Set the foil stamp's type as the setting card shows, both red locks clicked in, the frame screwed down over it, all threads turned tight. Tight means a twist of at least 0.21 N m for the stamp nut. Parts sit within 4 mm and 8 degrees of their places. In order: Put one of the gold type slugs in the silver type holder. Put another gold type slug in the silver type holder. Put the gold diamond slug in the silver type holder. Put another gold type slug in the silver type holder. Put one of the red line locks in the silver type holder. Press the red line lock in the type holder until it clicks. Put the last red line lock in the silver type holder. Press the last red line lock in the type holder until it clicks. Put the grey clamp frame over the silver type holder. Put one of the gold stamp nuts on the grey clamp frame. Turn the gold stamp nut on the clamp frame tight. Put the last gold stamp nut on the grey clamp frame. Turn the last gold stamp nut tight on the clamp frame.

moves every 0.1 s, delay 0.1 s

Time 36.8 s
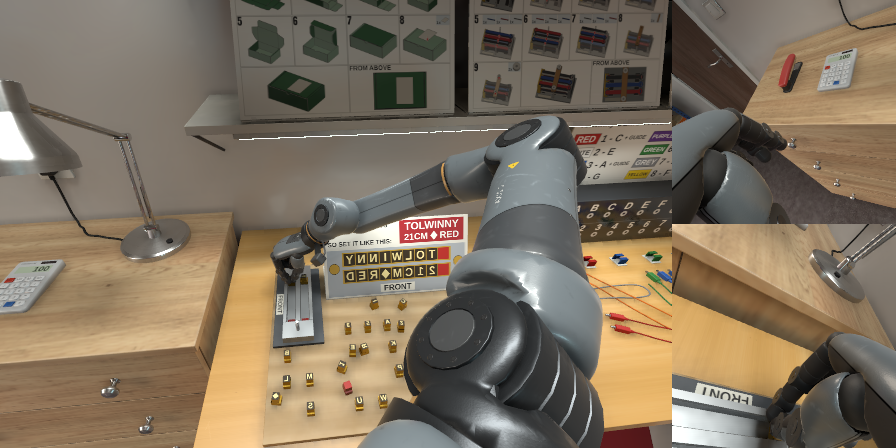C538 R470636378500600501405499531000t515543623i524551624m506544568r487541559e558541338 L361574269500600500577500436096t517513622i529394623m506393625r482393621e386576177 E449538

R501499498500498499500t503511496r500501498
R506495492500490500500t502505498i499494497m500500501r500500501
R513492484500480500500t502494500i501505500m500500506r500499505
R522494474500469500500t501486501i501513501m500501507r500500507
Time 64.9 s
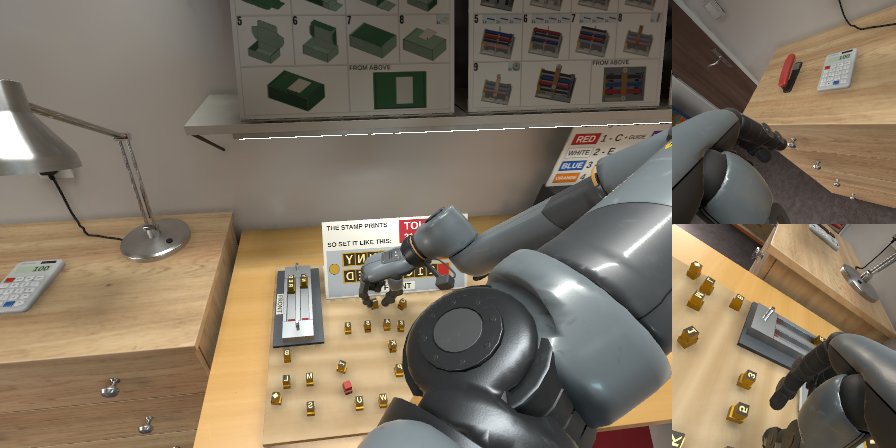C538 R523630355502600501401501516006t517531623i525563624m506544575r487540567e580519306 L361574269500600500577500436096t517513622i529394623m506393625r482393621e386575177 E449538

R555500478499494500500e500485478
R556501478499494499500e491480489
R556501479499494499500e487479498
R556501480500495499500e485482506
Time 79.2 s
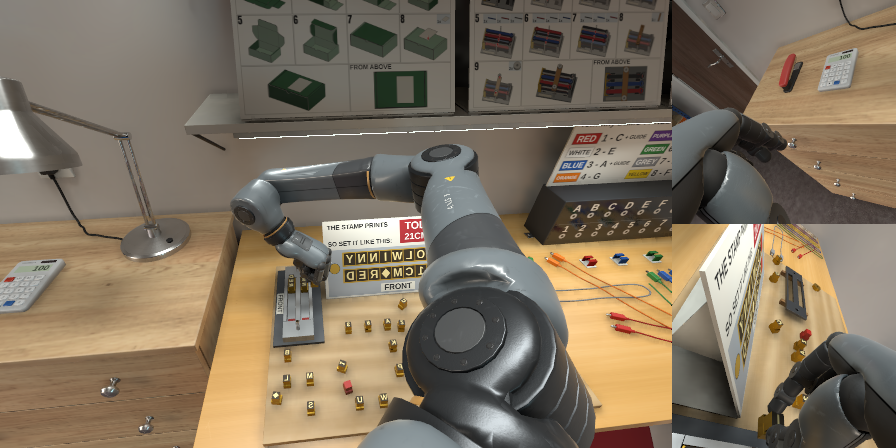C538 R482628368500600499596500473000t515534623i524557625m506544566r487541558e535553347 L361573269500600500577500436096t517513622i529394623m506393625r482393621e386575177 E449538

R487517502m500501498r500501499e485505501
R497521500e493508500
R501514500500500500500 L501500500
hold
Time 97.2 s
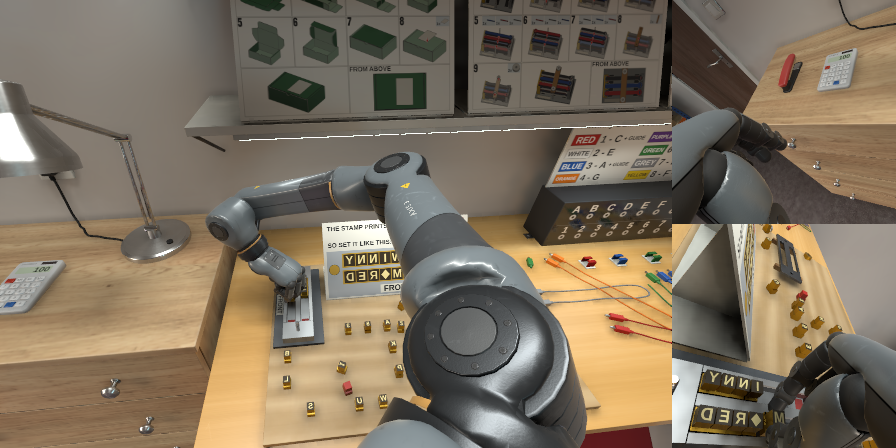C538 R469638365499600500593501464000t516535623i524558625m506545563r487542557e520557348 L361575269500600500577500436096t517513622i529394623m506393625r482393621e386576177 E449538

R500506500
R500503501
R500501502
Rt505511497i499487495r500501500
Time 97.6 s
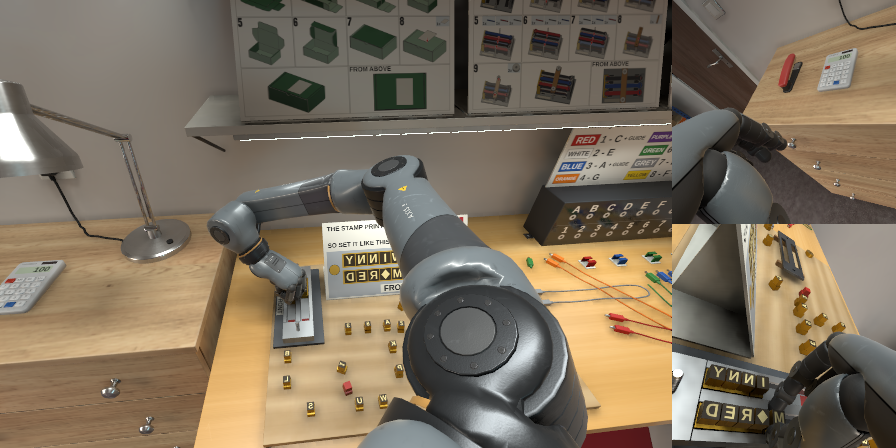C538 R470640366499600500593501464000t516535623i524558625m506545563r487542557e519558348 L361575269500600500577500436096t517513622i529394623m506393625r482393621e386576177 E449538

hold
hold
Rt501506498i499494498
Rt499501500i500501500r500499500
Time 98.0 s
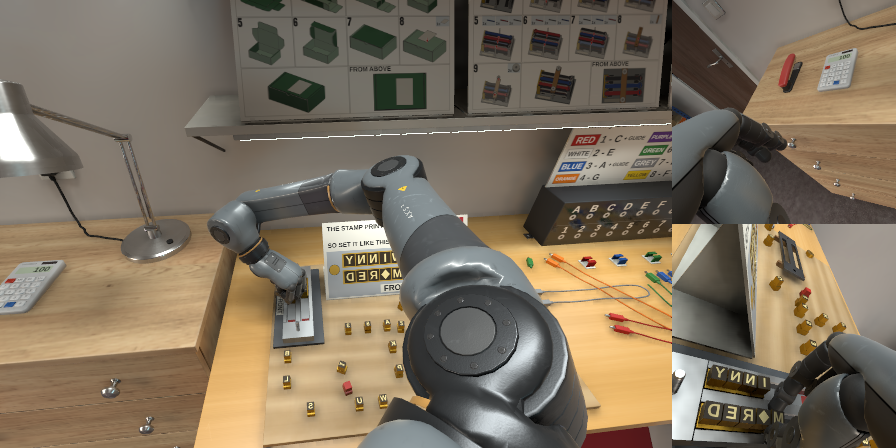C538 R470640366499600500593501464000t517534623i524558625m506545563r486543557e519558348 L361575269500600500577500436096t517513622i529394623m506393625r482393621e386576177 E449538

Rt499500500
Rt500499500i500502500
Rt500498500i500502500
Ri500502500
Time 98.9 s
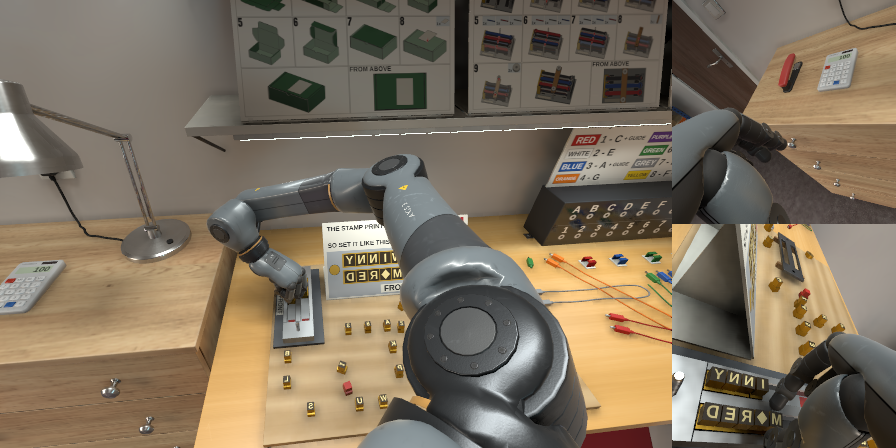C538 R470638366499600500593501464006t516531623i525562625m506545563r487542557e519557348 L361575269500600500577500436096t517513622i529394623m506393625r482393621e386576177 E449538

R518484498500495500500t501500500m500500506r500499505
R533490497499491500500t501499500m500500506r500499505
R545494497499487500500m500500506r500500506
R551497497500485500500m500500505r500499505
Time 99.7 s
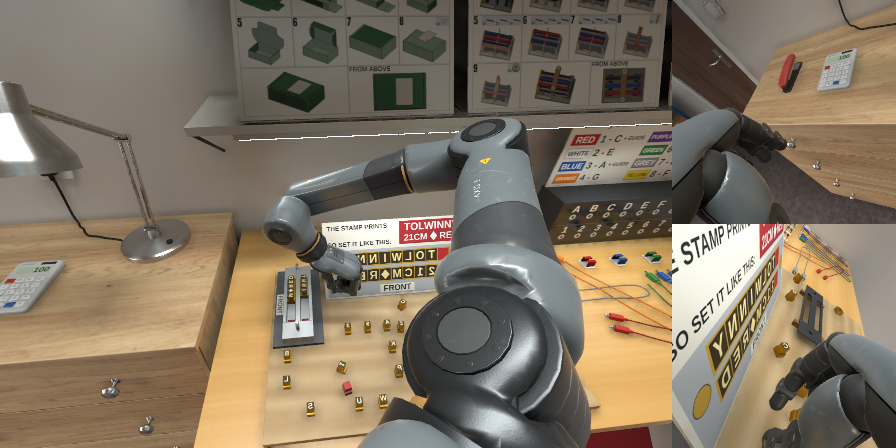C538 R502631364499600500600501497007t517530623i525563625m506544574r487540566e547543343 L361575269500600500577500436096t517513622i529394623m506393625r482393621e386576177 E449538

R552503496500485499500
R552505496500486499500
R551508497500486500500
R543511497500487500500
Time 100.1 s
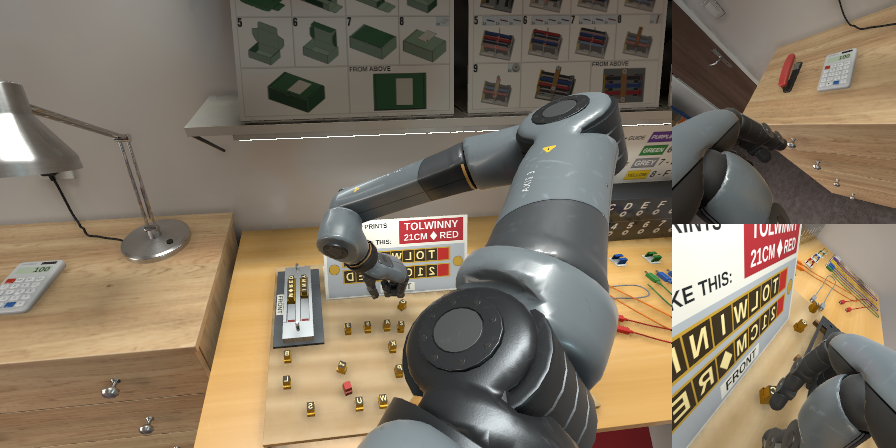C538 R525633362499600500598501519007t517530623i525563625m506544575r487540567e563533333 L361575269500600500577500436096t517513622i529394623m506393625r482393621e386576177 E449538

R529514497500490500500
R515513499500494500500
L499500500
hold
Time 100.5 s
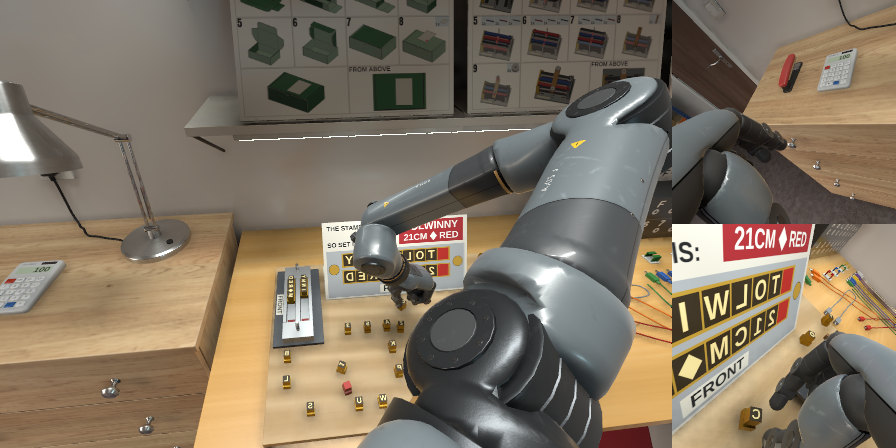C538 R537638361499600500595501532007t517530623i525563625m506544575r487540567e569528327 L361574269500600500577500436096t517513622i529394623m506393625r482393621e386576177 E449538

R500500499500500499500 L500500500
R501500499
hold
hold
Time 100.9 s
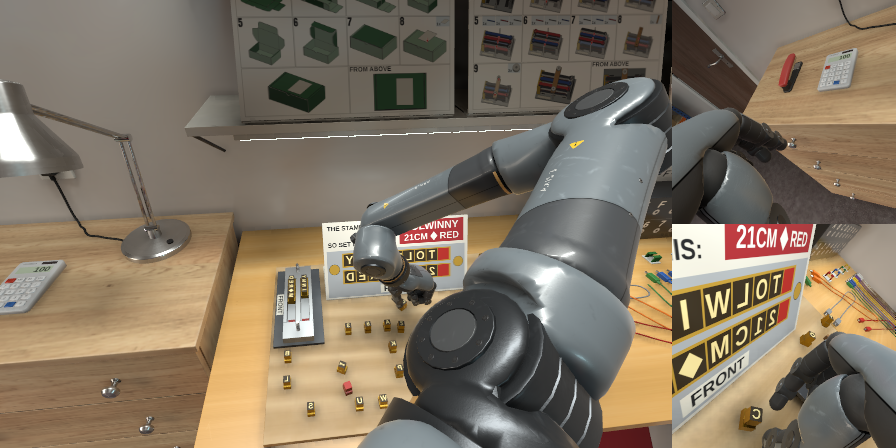C538 R537638361500600499595500532007t517530623i525563625m506544575r487540567e569528327 L361574269500600500577500436096t517513622i529394623m506393625r482393621e386576177 E449538

hold
R500500501
hold
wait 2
R499504505t500498500i500502500
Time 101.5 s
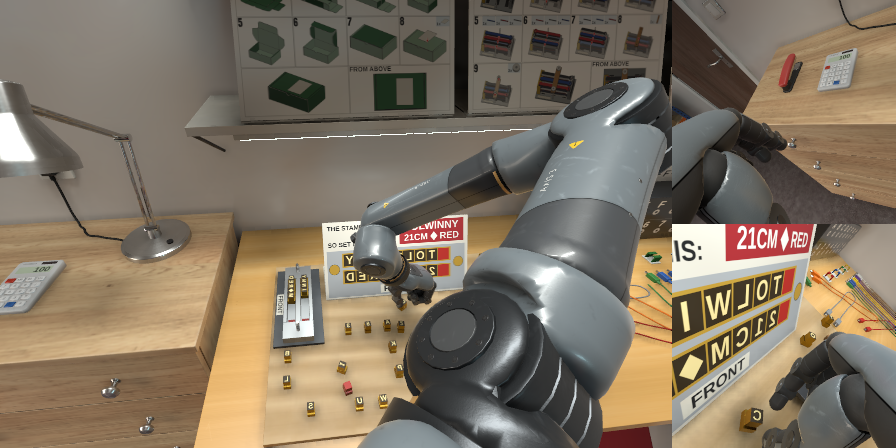C538 R537638361500600499595500532007t517530623i525563625m506544575r487540567e569528327 L361574269500600500577500436096t517513622i529394623m506393625r482393621e386576177 E449538

R499508509
R500510508500501500500
R500511504
R500509501
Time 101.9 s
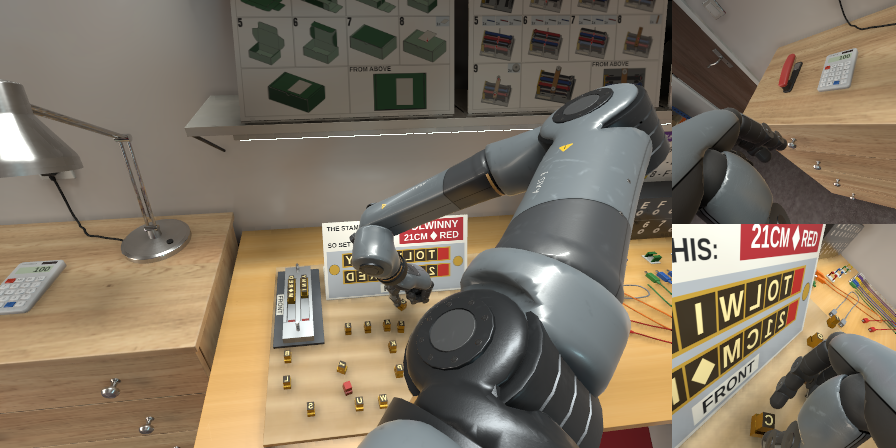C538 R537641364500600499595500532009t517528623i525564625m506544575r487540567e567530329 L361574269500600500577500436096t517513622i529394623m506393625r482393621e386576177 E449538

R500506500
hold
hold
hold
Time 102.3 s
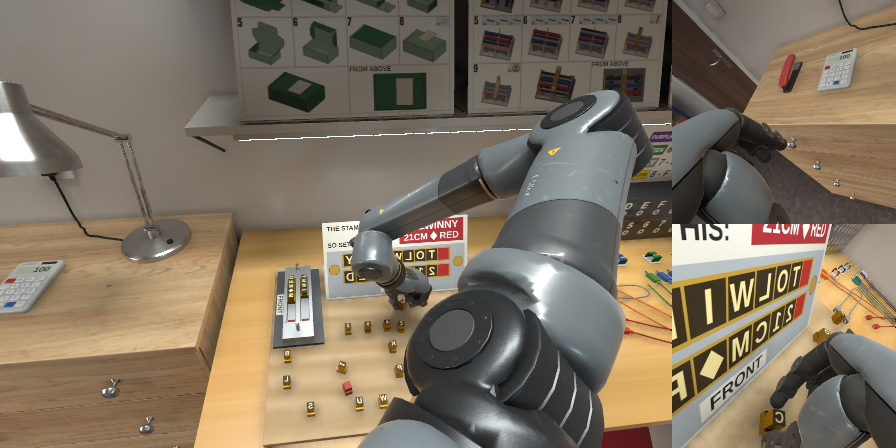C538 R537644364500600499595500531010t517528623i525564625m506544575r487540567e566532331 L361574269500600500577500436096t517513622i529394623m506393625r482393621e386576177 E449538

hold
R500500500t500503500i500497500
Rt500505500i500495500
Rt500505500
Rt500505500i500495500
Rt500504500i500495500
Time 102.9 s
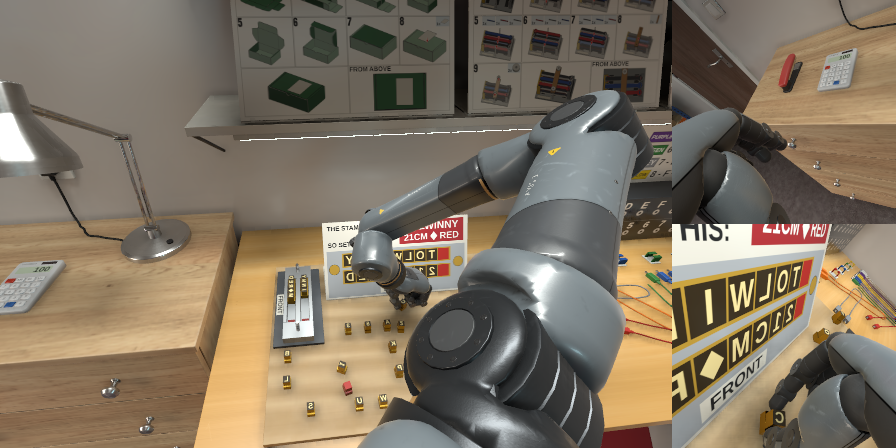C538 R537644364500600500595500531004t517532624i525560625m506544575r487540567e566532331 L361574269500600500577500436096t517513622i529394623m506393625r482393621e386576177 E449538

Rt500500499i500499500
Rt501505499i500495498m500500499r500500499
Rt501510497i499490496m500500497r500500497
R500498500t502513496i499488495
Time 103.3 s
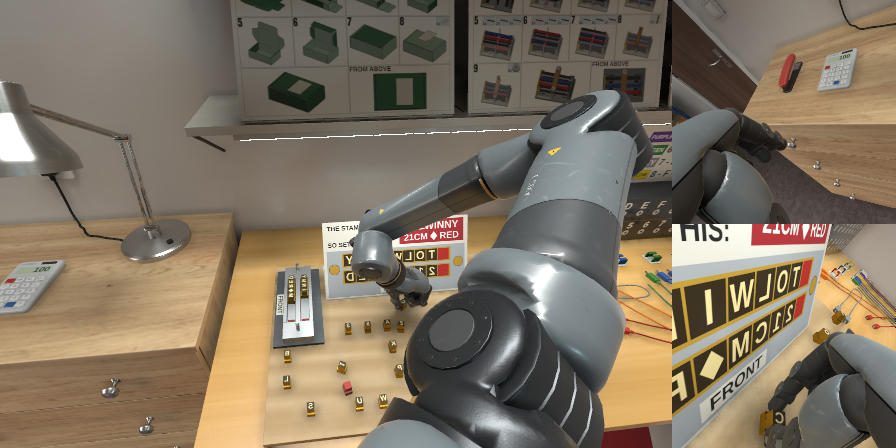C538 R537644364500600500595500531002t517533623i525559625m506544575r487540567e566532331 L361574269500600500577500436096t517513622i529394623m506393625r482393621e386576177 E449538

R500485500m500500497r500500497
R499472500t502512496i499487495m500500497r500500497
R492471499500503500500m500500497r500500497
R483475498500507500500m500500497r500500497
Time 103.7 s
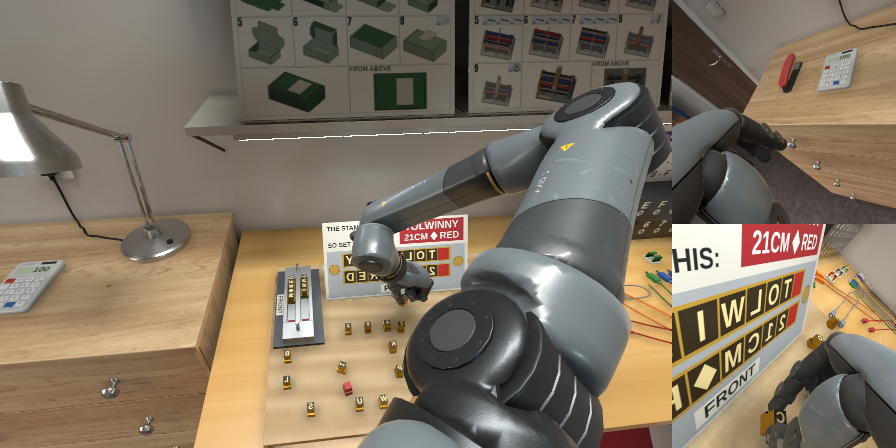C538 R536638364500600500595500531000t516535623i524558625m506544571r487540563e568529327 L361574269500600500577500436096t517513622i529394623m506393625r482393621e386576177 E449538

R468481499500510500500m500500497r500500497
R455487499499512500500
R448492499499514500500t504512496m500500497r500501498
R447496498500514500500
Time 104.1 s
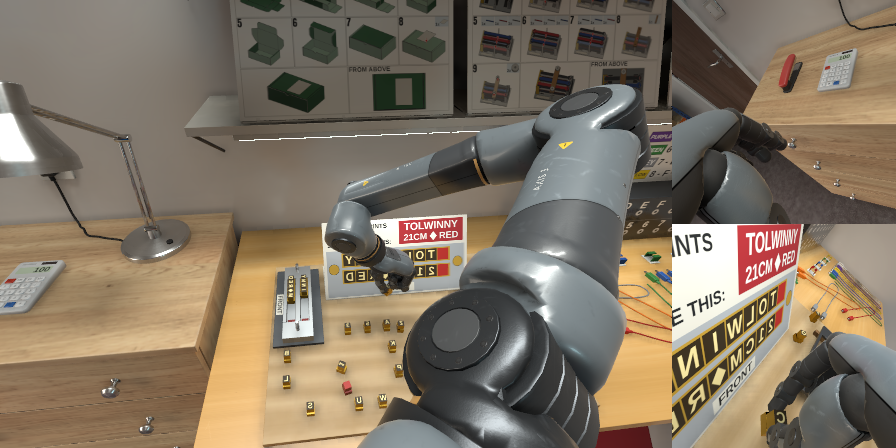C538 R523629364499600499598501518000t515535623i524558625m506544567r487540559e564531332 L361574269500600500577500436096t517513622i529394623m506393625r482393621e386576177 E449538

R448498497500513500500m500500497r500501498e463521524
R449499497500513500500
R448499497501513500500
R448501497500513500500t503512497m500501499r500502499
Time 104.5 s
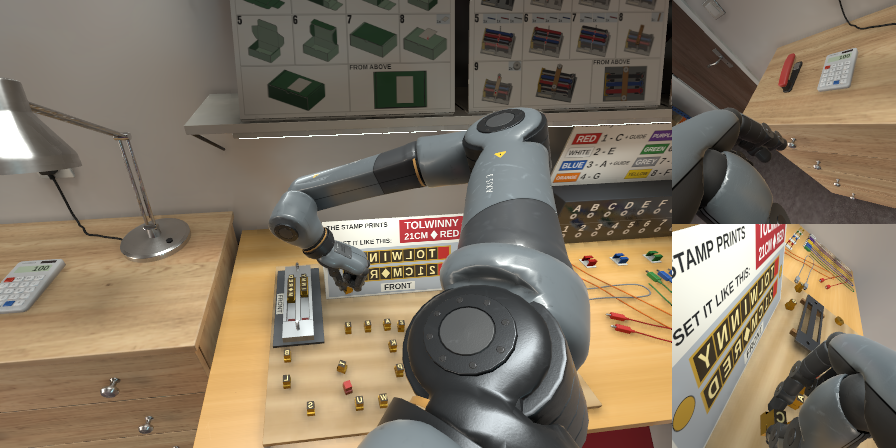C538 R500627363499600499600501497000t516535623i524558625m506544564r487541557e548540343 L361574269500600500577500436096t517513622i529394623m506393625r482393621e386576177 E449538

R448502497500513500500
R451504497500513500500
R460506498500511501500
R473509498501507501500
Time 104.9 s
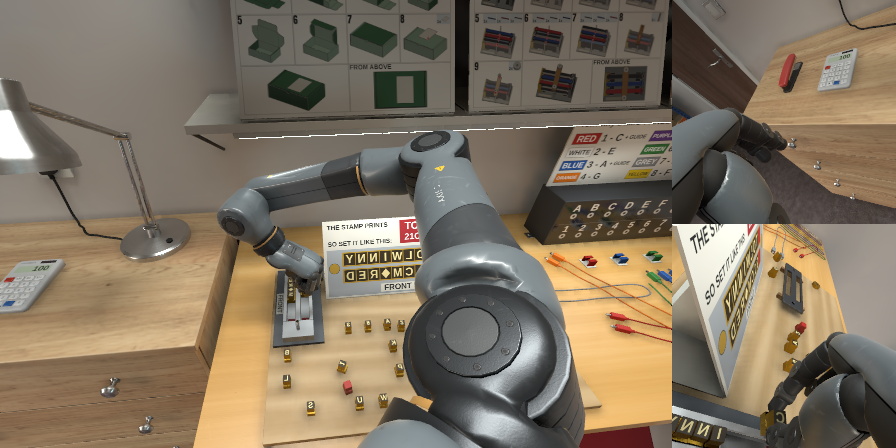C538 R478628361500600499597500476000t516535623i524558625m506545563r486543556e529549348 L361574269500600500577500436096t517513622i529394623m506393625r482393621e386575177 E449538

R487515499501504501500
R497520500
R501514500
R501505500
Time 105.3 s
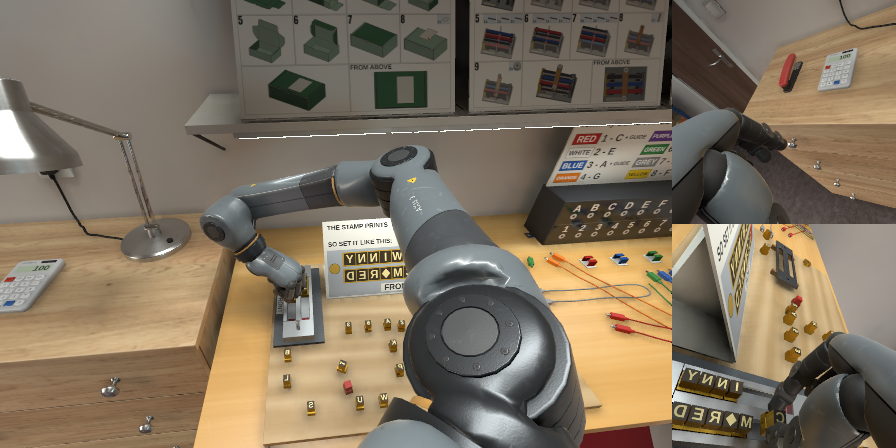C538 R470635361499600499595500469000t516535623i524558625m506545563r486543556e522555348 L361574269500600500577500436096t517513622i529394623m506393625r482393621e386575177 E449538

hold
hold
hold
hold
R500500502500502500500t504512496
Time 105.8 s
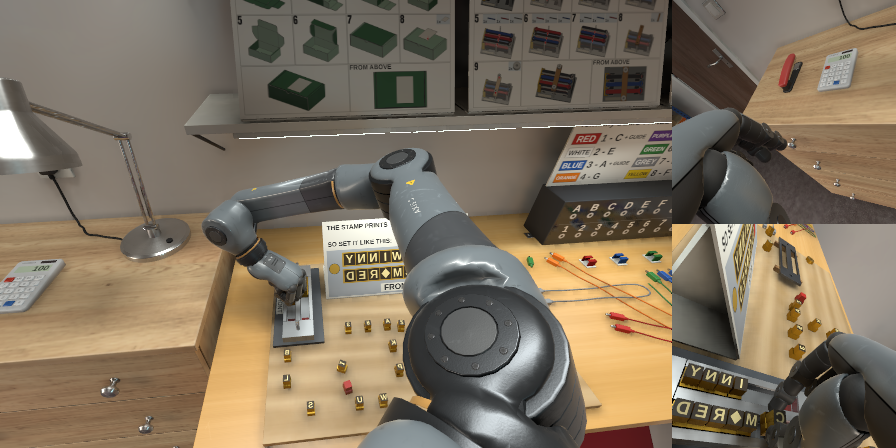C538 R470636361499600499595501469000t516535623i524558625m506545563r486543556e522555348 L361574269500600500577500436096t517513622i529394623m506393625r482393621e386576177 E449538

R500501503500504500500
R499504502
R499506501500501500500
R500507500
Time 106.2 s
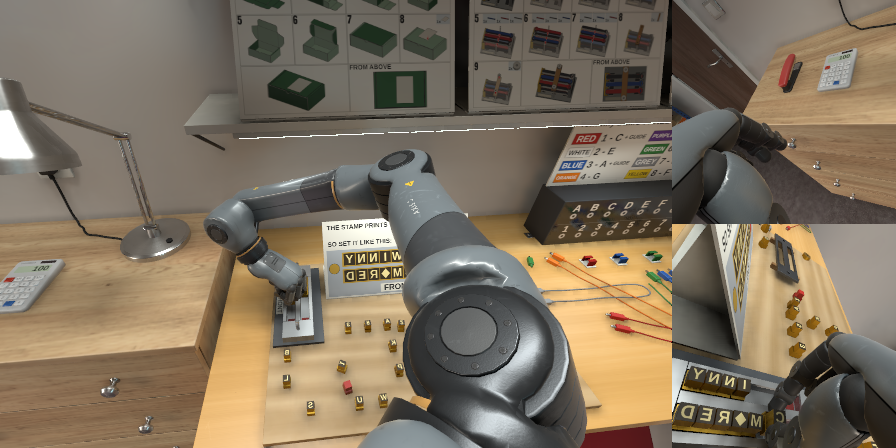C538 R470637362499600499594501466000t516535623i524558625m506545563r486543556e521556348 L361574269500600500577500436096t517513622i529394623m506393625r482393621e386576177 E449538

R501506500
R500504501
R500501502
hold
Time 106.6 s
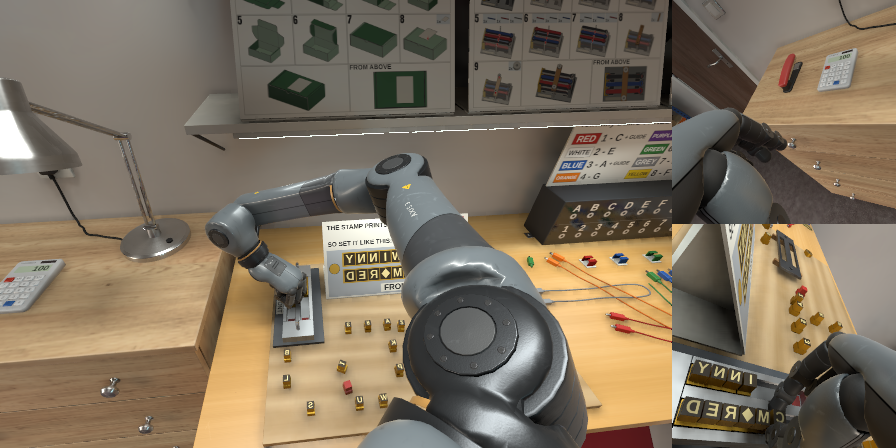C538 R470640363499600499594501465000t516535623i524558625m506545563r486543556e520557348 L361574269500600500577500436096t517513622i529394623m506393625r482393621e386576177 E449538

R500500501
hold
hold
Rt503509497i499490496
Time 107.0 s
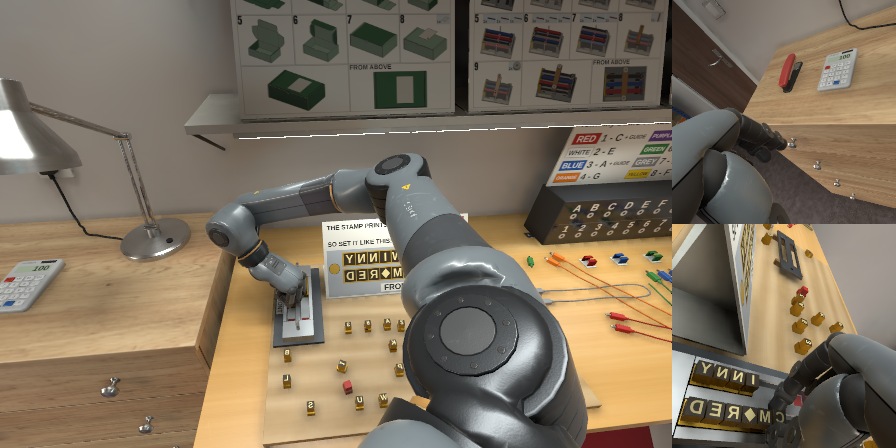C538 R470640363499600499594501465000t516535623i524558625m506545563r486543556e520557348 L361574269500600500577500436096t517513622i529394623m506393625r482393621e386576177 E449538

Rt501503499i500497499
Rt500499500i500501500
Rt500499500
Rt500498500i500502500
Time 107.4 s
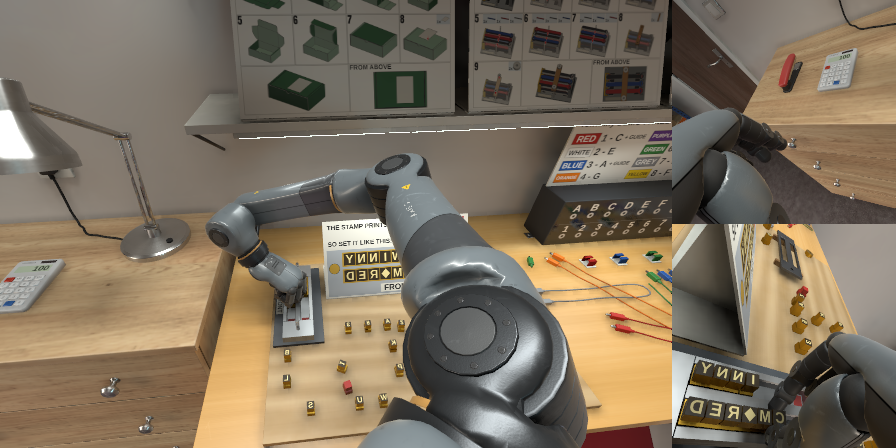C538 R470640363499600499594501465002t516534623i525559625m506545563r486543556e520557348 L361574269500600500577500436096t517513622i529394623m506393625r482393621e386576177 E449538

Rt500498500i500503500
hold
hold
R500498500i500502500
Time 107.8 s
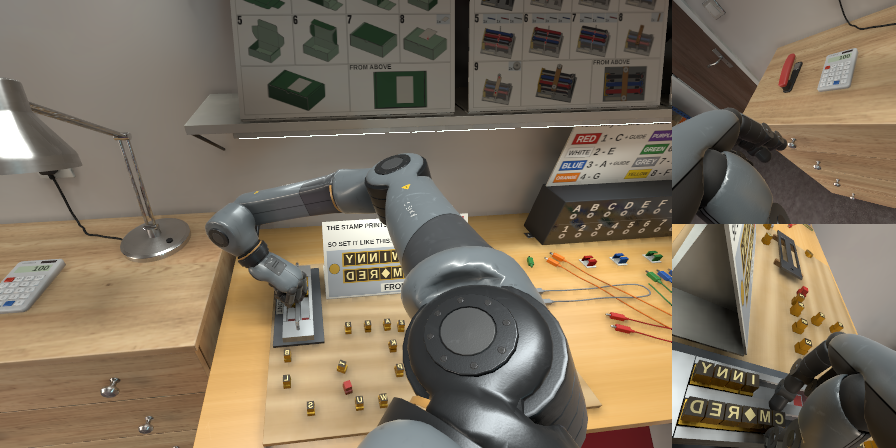C538 R470640363499600499594501465005t516532623i525561625m506545563r486543556e520557348 L361574269500600500577500436096t517513622i529394623m506393625r482393621e386576177 E449538

R500489500
R501479498500501500500m500499504r500499503
R507480489500504500500t501499500m500500506r500499505
R515486478500507500500m500500506r500499505
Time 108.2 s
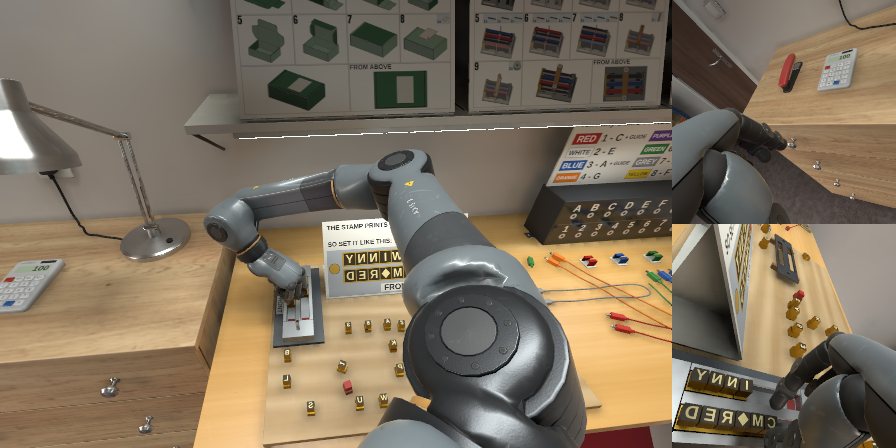C538 R470635363499600499594501465006t516531623i525563625m506545564r486543557e522555348 L361574269500600500577500436096t517513622i529394623m506393625r482393621e386576177 E449538

R524492467499510500500m500500506r500499505
R529496459499512500500m500500505r500499505
R532500455499513500500m500499505r500499504e533488495 Le500499500
R532501454499513500500r500499503
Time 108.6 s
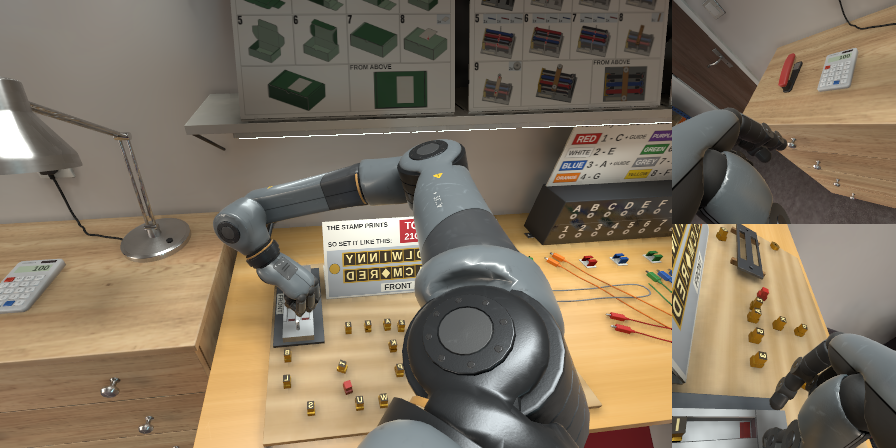C538 R479631349499600500588501452007t517530623i525563625m506544572r487541563e534551347 L361574269500600500577500436096t517513622i529394623m506393625r482393621e386576177 E449538

R531505454499514500500
R529510457499513499500
R522515469499511499500
R514517481499508500500
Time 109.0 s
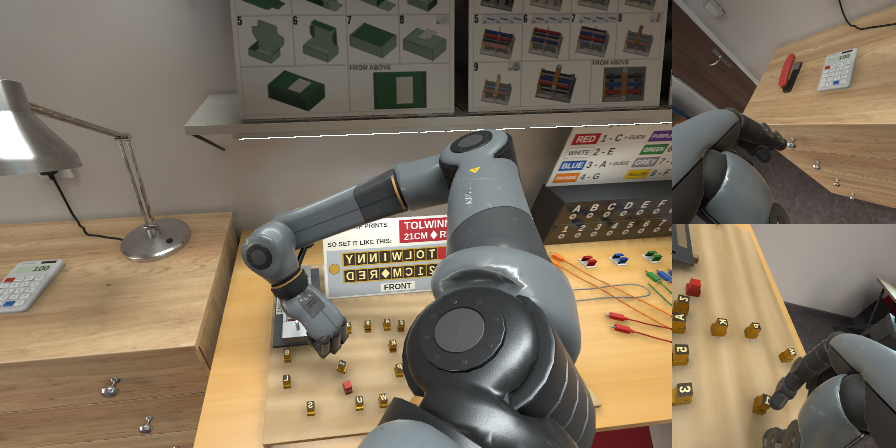C538 R492633330499600500577501436006t517530623i525563625m506544575r487540566e546547344 L361574269500600500577500436096t517513622i529394623m506393625r482393621e386576177 E449538

R506512491499504500500
hold
hold
hold
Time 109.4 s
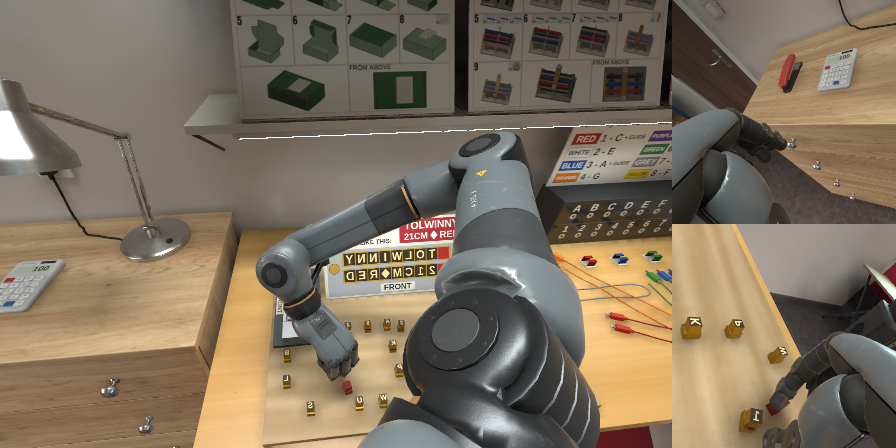C538 R495638325499600500572500430006t517530623i525563625m506544575r487540566e549548343 L361574269500600500577500436096t517513622i529394623m506393625r482393621e386576177 E449538

R504504502t500498500i500502500
R508508505
R507510505t500498500
R504511503
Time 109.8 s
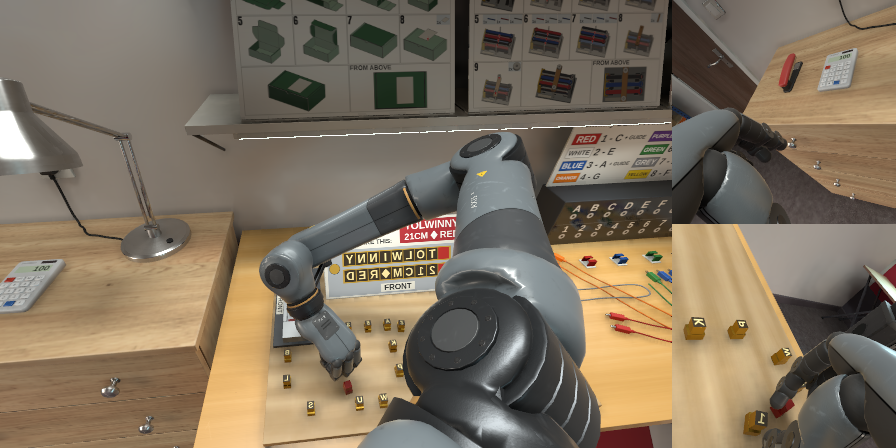C538 R497639326499600499572500430008t517529623i525564625m506544575r487540566e550548343 L361574269500600500577500436096t517513622i529394623m506393625r482393621e386576177 E449538

R501510501
R500506500
R500503500
hold
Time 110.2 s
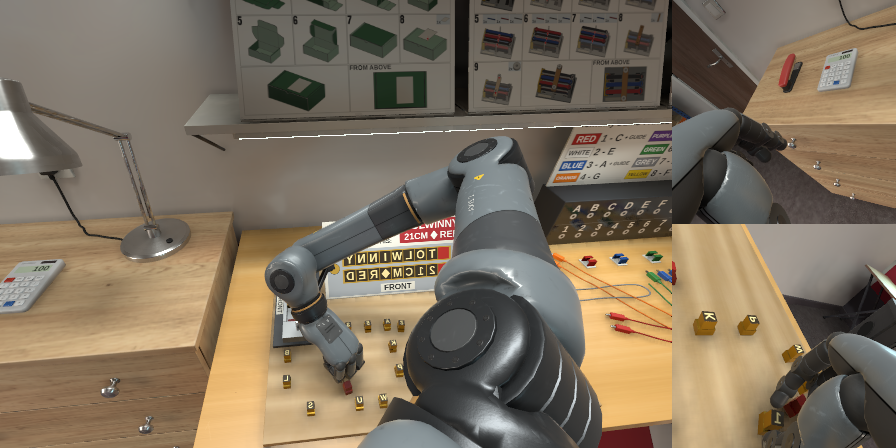C538 R498643326499600499572500431010t517528623i525565625m506544575r487540566e549549343 L361574269500600500577500436096t517513622i529394623m506393625r482393621e386576177 E449538

hold
hold
Rt500505500i499496500
hold
Ri499496500
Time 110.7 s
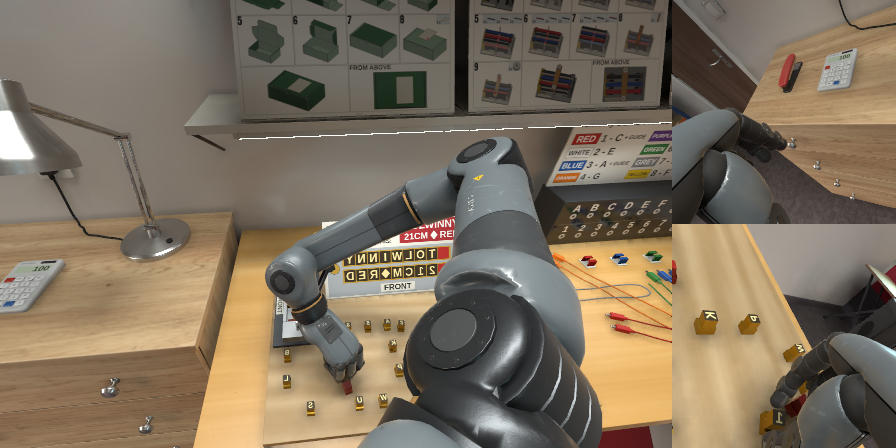C538 R498644326499600499572500431008t517529623i525564625m506544575r487540566e549549343 L361574269500600500577500436096t517513622i529394623m506393625r482393621e386576177 E449538

Rt500504500i499495500
hold
Rt500501500i499495500
R500492500t501503499i500496498
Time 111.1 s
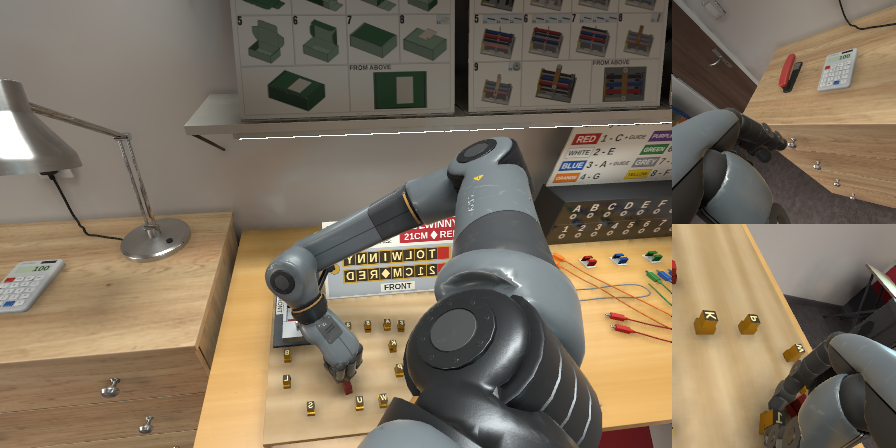C538 R498644326499600499572500431002t516533624i525559625m506544575r487540566e549549343 L361574269500600500577500436096t517513622i529394623m506393625r482393621e386576177 E449538

R500478500t501508497i499492496m500500497r500500498
R497470502500499500500t502514496i499489495r500500497
R494471506500495500500t502513496m500500497
R485477516500490500500m500500497r500500497
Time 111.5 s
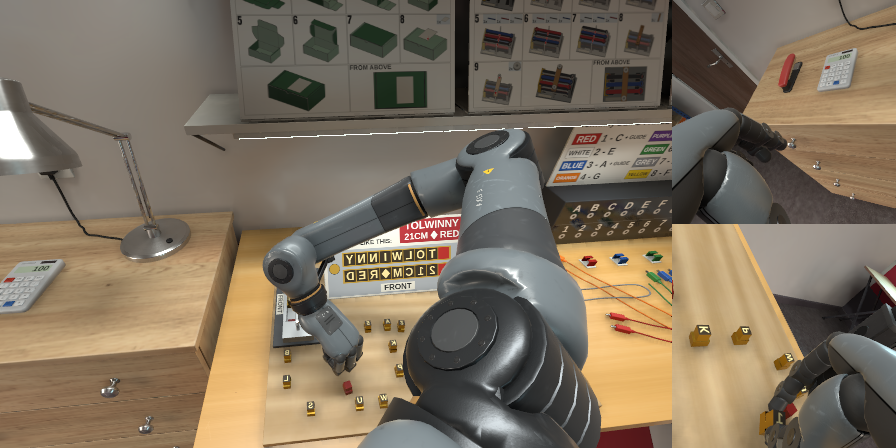C538 R498636327499600500572501431000t516534623i524558624m506544573r487540565e551546342 L361574269500600500577500436096t517513622i529394623m506393625r482393621e386576177 E449538

R475483528500487500500m500500497r500500497
R467489536500486500500t503511497m500500497
R465495538500485499500i499488496m500500497r500500497e465510511
R465500538501485499500e463510509
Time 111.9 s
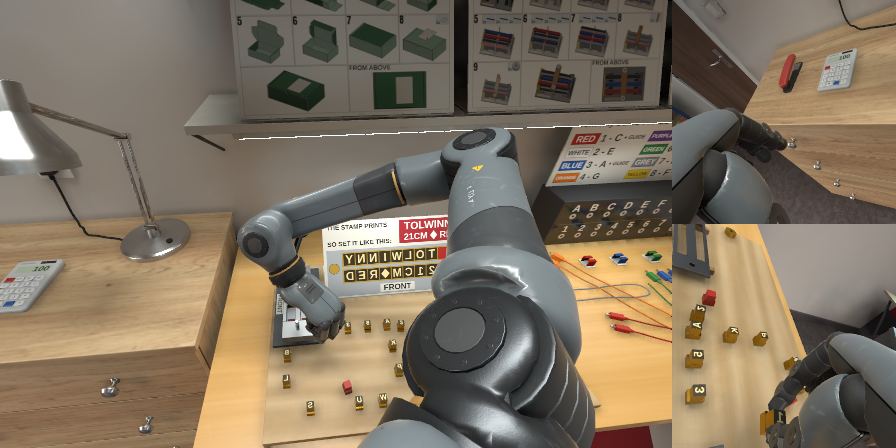C538 R488628338498600499583501445000t516535623i525558624m506544569r487540561e544547345 L361574269500600500577500436096t517513622i529394623m506393625r482393621e386576177 E449538

R465502538501485500500m500500497r500501497e461510507
R470505533501487500500
R477507525501490500500m500500497r500501498
R487514515501493500500
